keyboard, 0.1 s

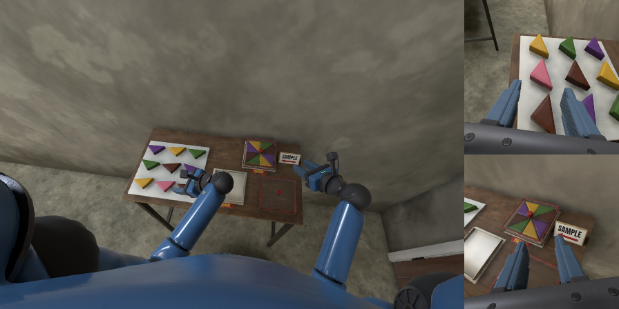R 257 661 362, -35 58 74, 91 0 42, 38. L -203 734 327, -77 59 26, 32 0 95, 56. Base. Camera 855, 0 85 53, 100 0 0

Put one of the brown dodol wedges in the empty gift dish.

L> f12 w3 q3
